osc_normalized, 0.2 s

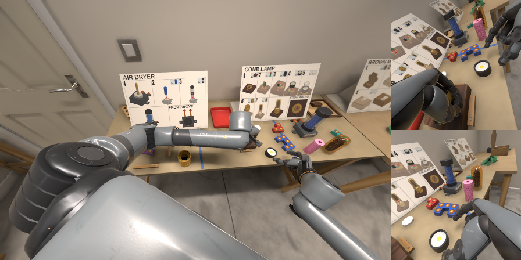R 535 -186 53, 42 57 -71, 74 -67 -10, 43, tips 17 6 123, 27 87 125, 6 44 75, -13 41 67. L 541 -24 46, -6 -6 -100, -93 37 3, 0, tips 10 -37 122, 24 -57 124, 6 -45 63, -14 -43 56. Base. Head 28 52. Camera 117 35 586, 54 29 -79, 48 -88 0

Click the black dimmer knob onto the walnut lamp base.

[0.000, 0.000, 0.000, 0.000, 0.000, 0.000, 0.11, 0.000, 0.000, 0.000, 0.000, 0.000, 0.000, 0.000, 0.000, 0.000, 0.000, 0.000, 0.000, 0.000, -0.002, 0.010, 0.000, 0.000, 0.000, 1.00, 0.000, 0.000, 0.000, 0.000, 0.000, 0.000, 0.000, 0.000, 0.000, 0.000, 0.000, 0.000, 0.000, 0.000, 0.000, 0.000, 0.000]
